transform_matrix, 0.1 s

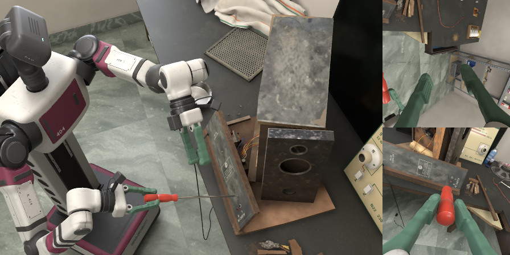R 489 -109 207, 67 61 -42, 68 -73 5, 21. L 617 -40 416, 55 -54 -64, 66 -19 72, 48. Camera 933 -522 1349, -33 48 -81, 88 46 -8
right matrix: 0.279 0.683 0.675 0.489 0.318 -0.729 0.606 -0.109 0.906 0.046 -0.421 0.207; gripper: 0.021
left matrix: 0.512 0.663 0.546 0.617 0.821 -0.192 -0.538 -0.040 -0.252 0.724 -0.643 0.416; gripper: 0.048

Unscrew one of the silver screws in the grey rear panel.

right matrix: 0.276 0.684 0.675 0.488 0.319 -0.728 0.607 -0.108 0.907 0.048 -0.419 0.203; gripper: 0.000
